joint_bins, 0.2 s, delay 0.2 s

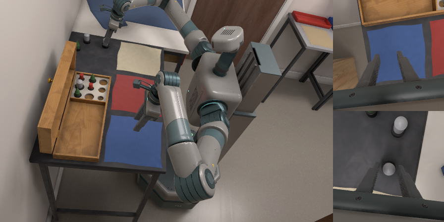R joints 107 63 -94 110 -89 88 -132, 599 -376 45, 25 0 -97, 0 -100 0, 47. L joints 134 59 -91 133 -62 97 -105, 409 276 179, 24 0 -97, 0 -100 0, 44. Torso joints 464. Base. Camera 510 915 1054, -19 -62 -76, -97 2 23

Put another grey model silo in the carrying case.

128 128 128 128 128 128 128 74 128 128 128 128 128 128 128 88 128 128 128 128
